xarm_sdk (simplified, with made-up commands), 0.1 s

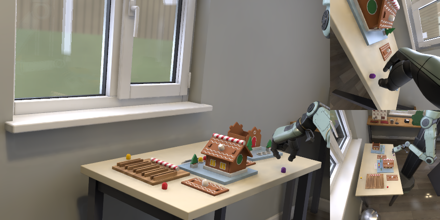R 159 -251 69, -19 -45 -87, 92 -39 0, 16, tips 19 32 149, 21 80 150, 8 53 90, -13 48 80. Base. Camera 524 1464 501, 8 -98 -17, -99 -9 8
arm.set_servo_cartesian([159.2, -251.1, 68.5, -179.7, 29.0, 67.5])
arm.set_gripper_position(115)
arm.move_thumb(19.4, 31.6, 148.8)
arm.move_index(20.6, 79.7, 149.7)
arm.move_middle(7.5, 52.9, 89.9)
arm.move_ring(-13.3, 48.3, 79.7)
base.move(0.0, 0.0, 0.0)

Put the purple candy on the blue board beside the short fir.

arm.set_servo_cartesian([158.2, -250.7, 62.5, -179.7, 29.1, 67.5])
arm.move_thumb(19.6, 31.8, 149.3)
arm.move_index(20.4, 80.3, 149.8)
arm.move_middle(7.4, 52.8, 89.9)
arm.move_ring(-13.3, 48.1, 80.2)
base.move(0.2, 0.0, 0.0)
